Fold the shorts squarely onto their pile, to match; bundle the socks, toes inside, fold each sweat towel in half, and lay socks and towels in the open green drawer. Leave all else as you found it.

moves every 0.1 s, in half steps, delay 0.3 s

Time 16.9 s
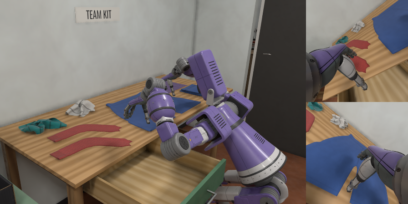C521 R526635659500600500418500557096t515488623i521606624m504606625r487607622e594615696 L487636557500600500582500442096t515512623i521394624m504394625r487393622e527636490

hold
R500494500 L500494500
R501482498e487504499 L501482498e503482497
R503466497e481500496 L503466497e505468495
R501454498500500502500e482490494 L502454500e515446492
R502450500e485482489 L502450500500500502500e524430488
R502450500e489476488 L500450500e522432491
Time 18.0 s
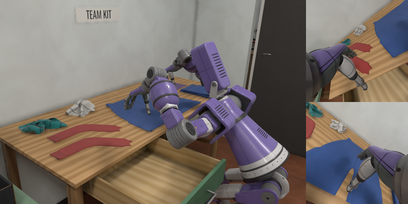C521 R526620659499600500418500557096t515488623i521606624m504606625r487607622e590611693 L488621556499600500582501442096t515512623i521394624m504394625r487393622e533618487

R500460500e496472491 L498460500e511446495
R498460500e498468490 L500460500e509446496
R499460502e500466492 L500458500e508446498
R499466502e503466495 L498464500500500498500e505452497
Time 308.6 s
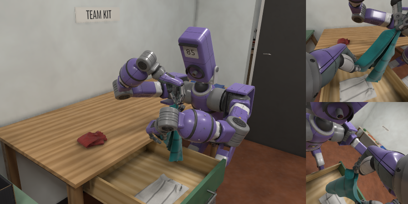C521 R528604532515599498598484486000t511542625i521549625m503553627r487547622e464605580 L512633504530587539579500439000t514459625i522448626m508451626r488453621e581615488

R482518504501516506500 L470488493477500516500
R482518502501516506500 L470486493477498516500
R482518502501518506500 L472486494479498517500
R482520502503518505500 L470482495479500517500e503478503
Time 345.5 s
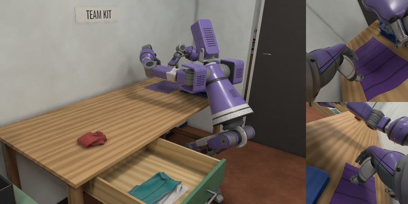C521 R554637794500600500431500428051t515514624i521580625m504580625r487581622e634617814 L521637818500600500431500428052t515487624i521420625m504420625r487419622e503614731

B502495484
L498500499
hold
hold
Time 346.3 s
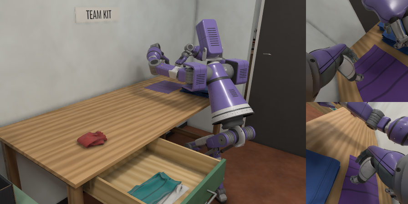C521 R563637800500600500426500433051t515514624i521580625m504580625r487581622e647617816 L531637826500600500426501432052t514487624i521420625m504420625r487419622e509614743

R479526507500492500500 L466526514500492500500
R476534510498490500500 L459534518500490500500
R476542510498488500500 L457540518502488500500
R478544509500486502500 L461544517502488500500
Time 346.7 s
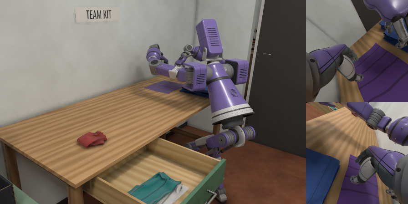C521 R560641802500600500429500430051t515514624i521580625m504580625r487581622e644618815 L526641828500600500429501429052t515487624i521420625m504420625r487419622e510615744

R479548507500486502500 L464548514500488500500
R481550506500486502500 L470550513500488500500
R483556506500490500500 L476552510502488500500
R485556506500492500500 L479556509502490500500
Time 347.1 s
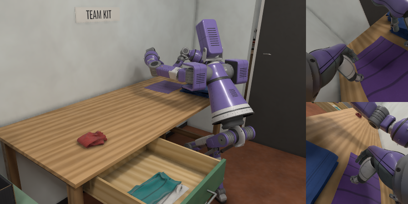C521 R556649803499600499435499424051t515514624i521580625m504580625r487581622e638623814 L519649832501600501435501424052t515487624i521420625m504420625r487419622e511618745

R490546502498494500500e491516496 L485546506500494500500
R495534503 L493536504500496500500
R499518502500498500500 L499518502
hold
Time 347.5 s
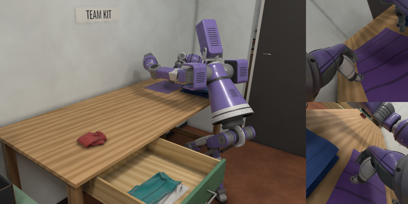C521 R553660804499600498440498420051t515514624i521580625m504580625r487581622e635628812 L515660833502600501440502420052t515487624i521420625m504420625r487419622e511623744

hold
hold
R500508500 L500508498
R500520500 L500522498
R500532498 L498532499
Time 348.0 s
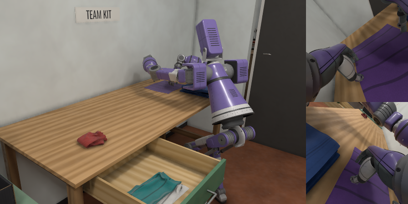C521 R553662804499600498441498419051t515514624i521580625m504580625r487581622e634628812 L514662834501600502441502419052t515487624i521420625m504420625r487419622e511625744

R500536498 L498536500
R500530500 L500530500
L502518500
R500506500 L502510500
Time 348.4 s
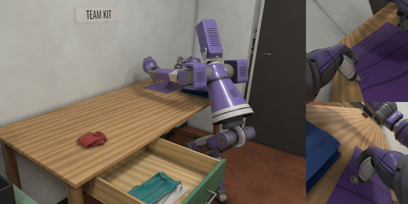C521 R553667804499600498441498419051t515514624i521580625m504580625r487581622e635632812 L514667833501600502441502419052t515487624i521420625m504420625r487419622e511628744

R500504498 L500506500
R500506500 L500508500t501500500
R498508500
R498508500
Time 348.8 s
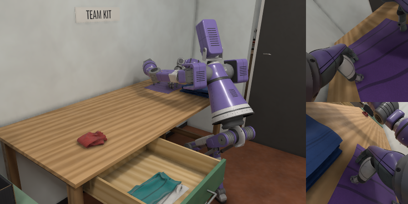C521 R553670804499600498441498419051t515514624i521580625m504580625r487581622e635633812 L514670833501600502441502419052t514487624i521420625m504420625r487419622e511629744

R500510500
Rt499500501 Lt501500501
hold
Lt502500501
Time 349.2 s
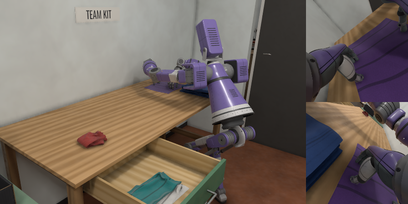C521 R553671804499600499441498419052t515513624i521580625m504580625r487581622e635633811 L514670833501600502441502419052t514487624i521420625m504420625r487419622e511629744

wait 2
Rt500505500i500495500m500495500r500495500 Lt501495500i500505500m500505500r500505500
R500508502499500502500
Ri500495500m500495500r500495500 Li500505500m500505500r500505500
Rt500505500i500495500m500495500r500495500 Li500504500m500505500r500505500
R498506500i500495500m500495500r500495500 Lt501495499i500504500m500505500r500505500
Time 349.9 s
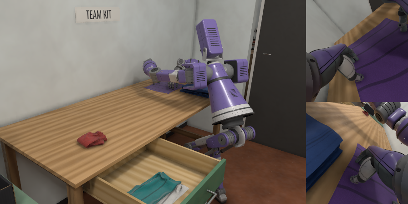C521 R553670804499600499441499419047t515514625i521576625m504577625r487577622e635633812 L514670833501600501441502419047t514486625i521424625m504423625r487423622e511629744

Rt500505500i500495500m500495500r500495500 Li500504500m500505500r500505500
Rt500506500i500495500m500495500r500495500 Lt501494500i500504500m500505500r500505500
Rt500506500i500495500m500495500r500495500 Li500504500m500505500r500505500
Rt500506500i500495500m500495500r500495500 Lt500495500i500504500m500505500r500505500
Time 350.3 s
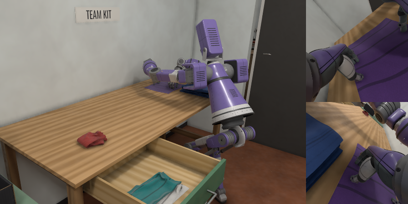C521 R553670804499600499441498419039t515516625i521571625m504571625r487571622e635633812 L514670833501600501441501419040t515483624i521428625m504429625r487429622e511629744

Rt500507500i500495500m500495500r500495500 Lt500494500i500504500m500505500r500505500
Rt500507499i500495500m500495500r500495500 Lt500494500i500504500m500505500r500505500
Rt500508499i500495500m500495500r500495500 Lt501494500i500504500m500505500r500506500
Rt500507500i500495500m500495500r500495500 L498510500t501493500i500504500m500505500r500506500
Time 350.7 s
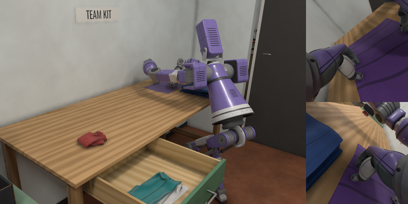C521 R553670804498600499441498419031t515519625i521565625m504565625r487565622e635633812 L514670833501600501441502419033t515481624i521433625m504435625r487434622e511629744

Ri500495500m500495500r500495500 Lt501493500i500504500m500505500r500506500
R500508500t500506500i500495500m500495500r500495500 Lt500493500i500504500m500505500r500506500
Rt500507500i500495500m500495500r500494500 L500508502t500493500i500504500m500505500r500506500
Rt501508500i500494500m500495500r500494500 Lt500492499i500504500m500505500r500506500
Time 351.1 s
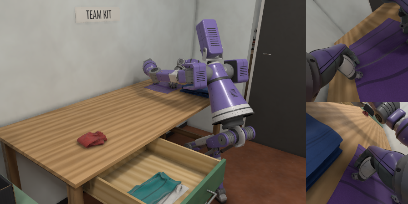C521 R553670804498600499441498419017t515526625i521558626m504558625r487558622e635633812 L514670833501600501441502419021t515477625i521438625m504442625r487442622e511629744

R498508500t501508500i500494500m500495500r500494500 Lt500492499i500504500m500505500r500506500
Rt501509499i500494499m500495500r500494500 Lt500493500i500504500m500505500r500505500
R500506500t500509499i500495498m500495499 L500508500t500494500i500505500m500505500
R500506500t500508500m500496500 Lt500494500i500505500m500504500
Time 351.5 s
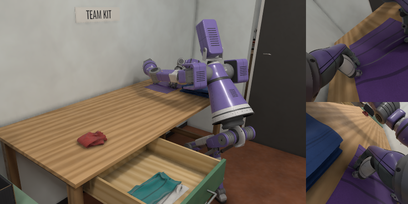C521 R553670804498600499441498419007t514531625i521553626m504553626r487552622e635633812 L514670833501600501441502419011t515471625i521443625m504447625r487449622e511629744

Rt501509497i499495498m500498499 L500510500t501493500i500505500
R500508500t503522491i498487495m500493496 Lt501493499i500505499
Rt505534484i497480491m501489494 L500510500500500500500t501491498m500503499
Rt506537482i498479489m501489494 Lt503478492i499511495m501507496
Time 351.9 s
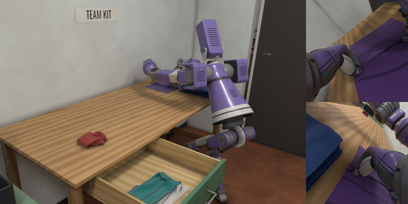C521 R553670804498600499441498419000t514536626i521549625m504549626r487547622e635633812 L514670833501600502441502419000t514465625i521448626m504452626r487453622e511629744

Rt506536482 Lt504467485i498517492m501510494
L498508500t505463482i497519491m502511494
R500508500500500498500i497480490 L498508500m502511494
hold
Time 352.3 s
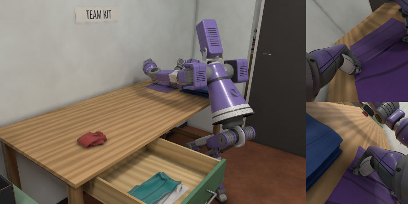C521 R553670804498600499441498419000t514537625i521548625m506548626r487547622e635633812 L514670833501600502441502419000t514463625i522450625m504452626r487453622e511629743

L498508500
L498510500
hold
hold
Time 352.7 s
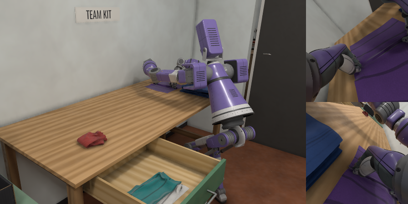C521 R552670804498600499441498419000t514537625i521547625m508548626r487547622e635633811 L514670833501600502441502419000t515462625i522450625m505453626r487453622e511629743

hold
hold
hold
hold
L498508500
hold
hold
hold
L498510500
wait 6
R500500502 L500500500
R500490502 L500488500498502500500
R500474500500502498500 L500472500
R500458498501502498500 L500458500498502500500
R500454498 L500454498
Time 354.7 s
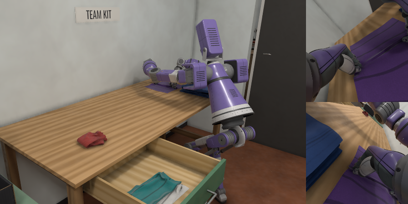C521 R552670804499600499441498419000t514537625i521547625m508548626r487547622e635633812 L514670833501600502441502419000t515462625i522450625m505452626r487453622e511629744

R498456500502502500500 L500456500498502500500
R500464502 L500464500
R500472500500502498500 L502472500
R500486500
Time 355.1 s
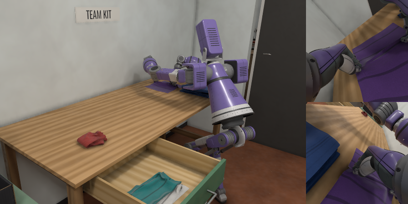C521 R552662804500600499440499420000t514537625i521547625m508548626r487547622e634628812 L515662833501600500440501420000t515462625i522450625m505452626r487453622e511624745

hold
hold
L500500500
R500498500 L500498500
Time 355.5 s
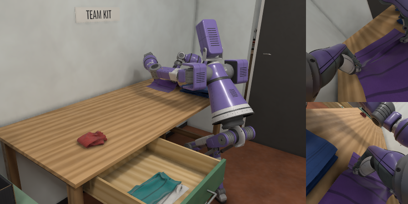C521 R552657804501600500439500420000t514537625i521547625m508548626r487547622e633626812 L515657833500600500440500420000t515462625i522450625m505452626r487453622e511622745

R500488500 L500486500
R502474500 L500472500
R501456498e499470502 L501454498
R501442498 L503442497
R501436498 L504436499500500502500
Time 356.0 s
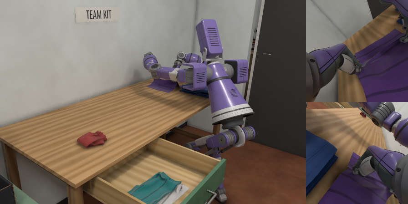C521 R552655805501600500439500421000t514537625i521547625m508548626r487547622e633625812 L515655833500600500440500420000t515462625i522450625m505452626r487453622e512621746

R503434497 L502436500
R503434497500498502500 L502434500
R501436498 L501436498
R501448498500500500500 L502448500
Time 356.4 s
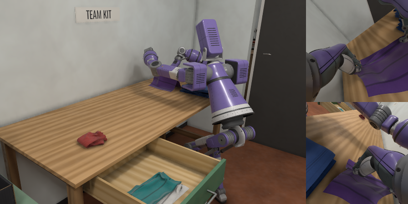C521 R553644804500600500439500421000t514537625i521547625m508548626r487547622e632617812 L515643833500600500440500420000t515462625i522450625m505452626r487453622e512614747

R501462498 L502462500e507466504
R502482500 L502482500e503480503
hold
hold
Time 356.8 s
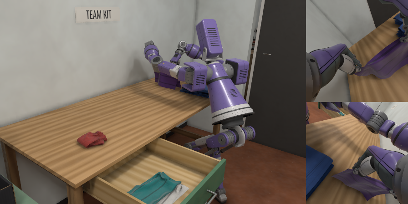C521 R553631804500600500440500420000t514537625i521547625m508548626r487547622e630612812 L516631833500600500440500420000t515462625i522450625m505452626r487453622e515607748

hold
hold
R500500500
hold
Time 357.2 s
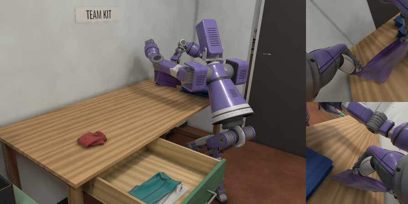C521 R553630804500600500440500420000t514537625i521547625m508548626r487547622e630611812 L516630832500600500440500420000t515462625i522450625m505452626r487453622e515606748

hold
hold
hold
hold
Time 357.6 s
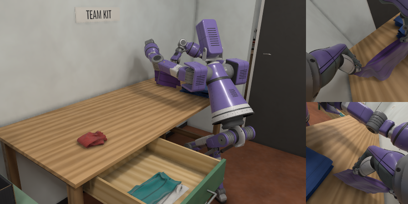C521 R553630804500600500440500420000t514537625i521547625m508548626r487547622e630611812 L516630832500600500440500420000t515462625i522450625m505452626r487453622e515606748

hold
R505488495500504500500 L508488498500504500500
R512476489500508500500 L519474495500506500500
R522462481500512500500e524480507 L533460490500510500500
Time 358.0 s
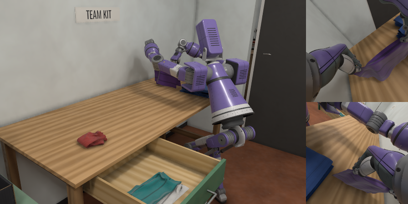C521 R553630804500600500440500420000t514537625i521547625m508548626r487547622e630611812 L516630832500600500440500420000t515462625i522450625m505452626r487453622e515606748

R529454473500514500500e537474508 L544454488500516500500
R534456468500516500500 L555458487500518500500
R536466467500518500500 L560466486500518500500
R539476464500522500500 L566476485500522498500
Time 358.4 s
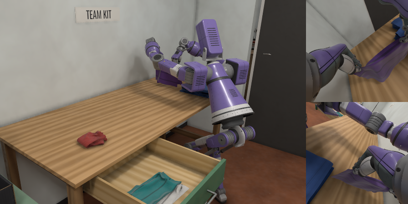C521 R557623800500600500434500425000t515537625i521547625m508548626r487547622e635607813 L522623831500600500434500425000t515462625i522450625m505452626r487453622e516603749

R540486460500524500500 L570486482500524498500
R542492460500524498500 L568494482498524500500
R542494460498524499500 L568494482500524500500
R542496460498522500500 L570496484500522500500
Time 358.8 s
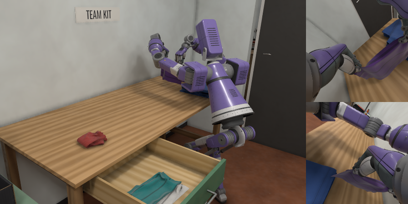C521 R565617792500600501423500436000t515538625i521547625m508548626r487547622e645606815 L536617827500600500423500436000t514462625i522450625m505452626r487453622e517603750

R540498462498520500500e545490500 L568496484500520498500
R534498468500516500500e541486499 L558498486500518498500
R523498476500512500500 L539500489500512500500e506500507
R511500487498506499500 L519502495e503498503
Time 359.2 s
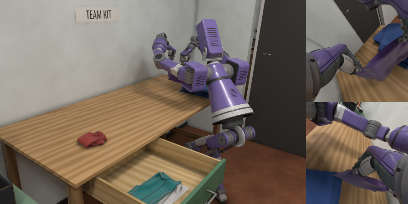C521 R573617785500600501415500448000t515538625i521548625m508548626r487547622e655604815 L548616824499600500415500448000t514462625i522450625m505452626r487453622e519604752

L506498499500502500500e500492498
Le500500498
R500500500500500500500
hold
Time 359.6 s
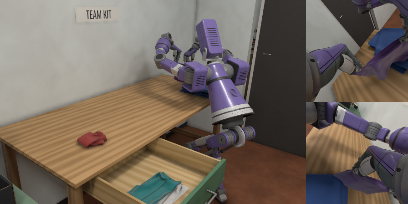C521 R577616781500600500411500454000t515538625i521548625m508548626r487547622e658603815 L556616822500600500411500454000t514462625i522450625m505452626r487453622e520604752

hold
B500501501
B499502506
B498505515
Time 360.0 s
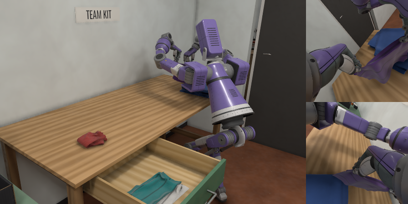C521 R577616781500600500411500454000t515538625i521548625m508548626r487547622e658603815 L556616822500600500411500454000t514462625i522450625m505452626r487453622e520604752

B497508526
B496512536
B494515544
B493517552
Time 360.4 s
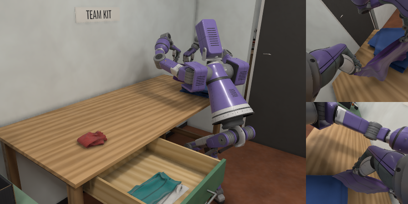C521 R574616778500600500412500452000t515538625i521548625m508548626r487547622e652603815 L551616820499600500412499452000t514462625i522450625m505452626r487453622e516604747

B492519560
B491522568
B490524573
R500500498 B489525577
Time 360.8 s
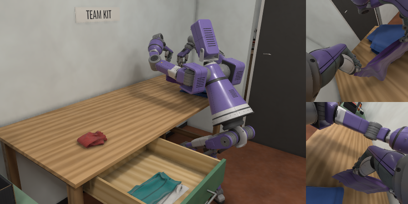C521 R556616763500600500421500439000t515538625i521548625m508548626r487547622e630603812 L527616800499600500421500439000t514461625i522450625m505452626r487453622e505604725

B488525580
B488526584
B488527583
B488527583
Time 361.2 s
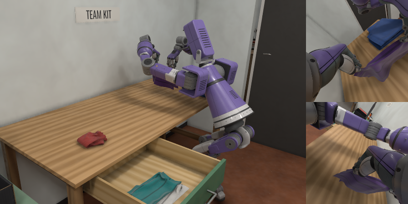C521 R538616741500600500434500425000t514538625i521547625m508548626r487547622e597603801 L503616772500600500434500425000t515461625i522450625m505452626r487453622e494604688

B489526582
B489525581
B489525577
B490523571
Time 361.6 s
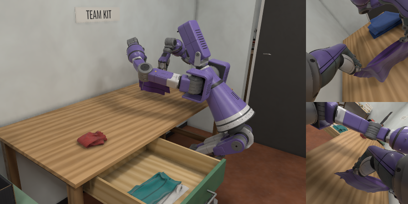C521 R521616705501600500457500410000t514538624i521547625m508549626r487547622e565603782 L478616725500600500457500410000t515461625i522450626m505452626r487453622e493604648

B491521565
B492519559
B493517551
B495514544
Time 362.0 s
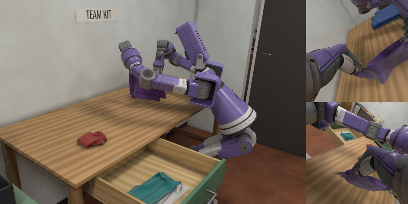C521 R515616678500600500475501403000t514538625i521546624m508549626r487547622e541603759 L469616690500600500475500403000t515461625i522450626m505452626r487453622e499604613

B496511534
B497508524
B498505515
Li496520490 B500502507
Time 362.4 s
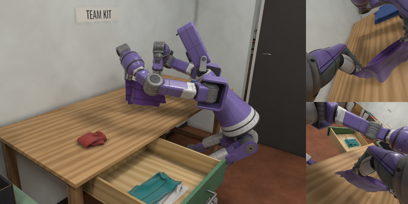C521 R514616655500600501490501400000t514538624i521546624m508549626r487547622e529603743 L467616660500600500490500400000t515461625i523450626m505452626r487453622e507604592

B502501506
L499500502 B504502514
B507504525
B510506535
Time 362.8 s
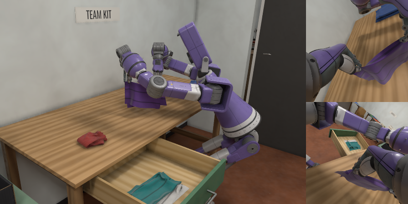C521 R514616651500600500493500400000t514538624i521546624m508549626r487547622e526603739 L467616654500600500493500400000t515461625i522450626m505452626r487453622e509604587

B513508544
B515510553
B517511559
B519513567
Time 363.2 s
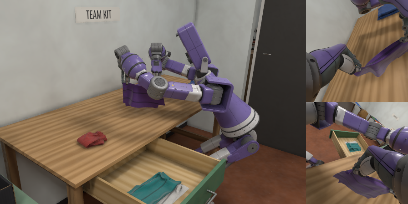C521 R511616642500600500501500400000t514538624i521546624m508549626r487547622e514603728 L464616642500600500501500400000t515461625i522450626m505452626r487453622e511604576

B520514573
B521514577
B522515581
B523515583
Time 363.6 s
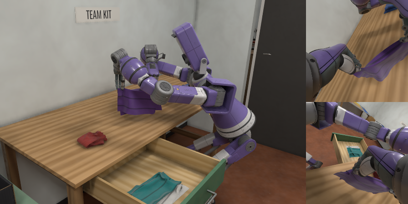C521 R506616620500600500519500402000t513538625i521546624m508550626r487547622e493603703 L460616611500600499519500402000t515461625i522450626m505452626r487453622e518604553

B523516584
B523516585
B523516582
B522515579
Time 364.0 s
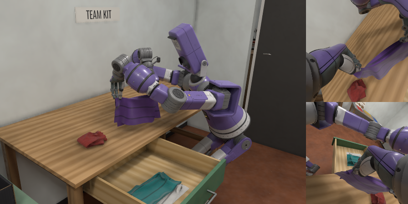C521 R506616589500600500542500409000t513538624i521545624m508550626r487547622e473603667 L463616570500600500542500409000t516460624i522449626m505452626r487453622e534604527

B521514577
B520513573
B519512566
B517511561
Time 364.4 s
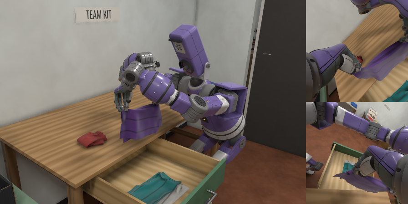C521 R513616559500600501562500422000t513538624i521544624m508550626r487547622e463603628 L476616530500600500562500422000t516460624i522449626m505453626r487453622e555604506

B514510552
B512508543
B510506535
B507504526
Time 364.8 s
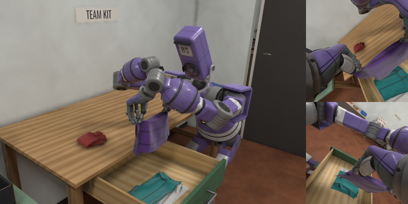C521 R523616537500600501576500435000t512538624i521544624m508551626r487547622e461603597 L493616502500600500576500435000t516460624i522449626m505453626r487453622e573604494

B505503516
hold
hold
hold
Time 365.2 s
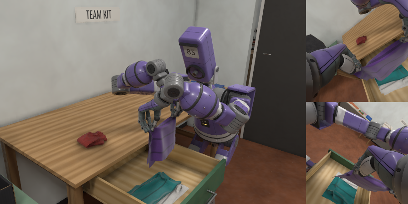C521 R531616527500600501582500442000t512538624i521544623m508551627r487547622e462603583 L504616489500600500582500442000t516460624i522449626m505453626r487453622e582604489

hold
hold
hold
hold
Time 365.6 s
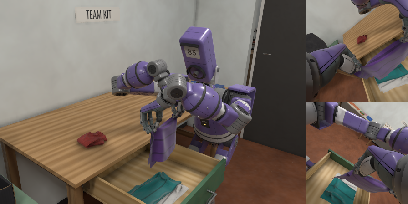C521 R530616527500600500582500442000t512538624i521544623m508551627r487547622e462603583 L503616489500600500582500442000t516460624i522449626m505453626r487453622e582604489

hold
hold
hold
hold
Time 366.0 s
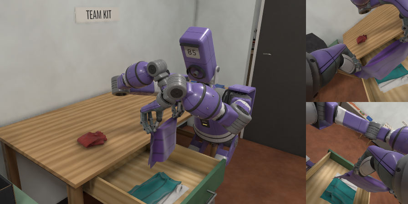C521 R531616527500600500582500442000t512538624i521544623m508551627r487547622e462603583 L504616489500600500582500442000t516460624i522449626m505453626r487453622e582604489

hold
hold
hold
hold
